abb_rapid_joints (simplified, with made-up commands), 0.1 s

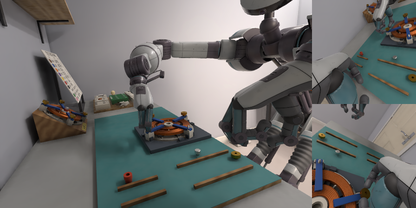R joints 131 31 -105 92 109 -44 -20, 774 42 67, 0 -1 -100, 28 96 -1, 13, tips 25 34 133, 26 81 135, 9 55 93. L joints 150 84 -115 118 91 -54 4, 642 389 125, 0 0 -100, -86 51 0, 17, tips 24 -32 133, 26 -84 135, 9 -54 93. Torso joints 364. Base. Camera 923 626 313, -30 -92 -25, -94 33 -9
T_ROB_R: MoveAbsJ [130.5,31.0,-105.2,92.1,108.7,-43.8,-20.2], v10, fine, tool0;
T_ROB_R: g_MoveTo 13.5;
T_ROB_R: Set_thumb [24.5,34.1,133.5];
T_ROB_R: Set_index [26.1,81.3,135.0];
T_ROB_R: Set_middle [8.8,54.7,92.9];
T_ROB_L: MoveAbsJ [149.6,83.7,-115.4,118.3,91.0,-53.6,4.1], v10, fine, tool0;
T_ROB_L: g_MoveTo 17.2;
T_ROB_L: Set_thumb [24.2,-31.8,133.5];
T_ROB_L: Set_index [25.5,-84.5,134.8];
T_ROB_L: Set_middle [8.9,-54.4,92.6];
Set_torso [364.5];
Set_base [0.0,0.0,0.0];

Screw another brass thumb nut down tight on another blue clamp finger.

T_ROB_R: MoveAbsJ [126.0,29.1,-98.5,85.3,118.3,-54.7,-43.4], v300, fine, tool0;
T_ROB_R: g_MoveTo 13.6;
T_ROB_R: Set_thumb [24.5,34.2,133.6];
T_ROB_R: Set_index [26.1,81.3,135.1];
T_ROB_R: Set_middle [8.8,54.7,93.0];
T_ROB_L: MoveAbsJ [150.0,83.8,-115.1,118.3,91.4,-54.0,4.0], v20, fine, tool0;
T_ROB_L: g_MoveTo 17.0;
T_ROB_L: Set_thumb [24.6,-31.6,133.5];
T_ROB_L: Set_index [25.5,-84.6,134.9];
T_ROB_L: Set_middle [8.9,-54.2,92.0];
Set_torso [360.4];
Set_base [-0.1,0.0,0.0];
